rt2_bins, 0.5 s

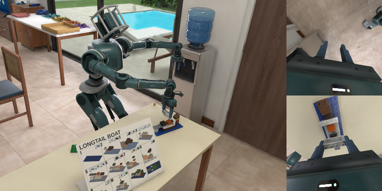R 623 -232 124, 0 0 -100, 82 -57 0, 63. L 450 520 156, -1 0 -100, -86 -51 0, 41. Base. Camera 989 -1588 967, -33 82 -46, 92 40 6

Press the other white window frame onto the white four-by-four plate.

0 128 133 120 128 128 132 154 128 128 128 128 128 128 159 128 128 128
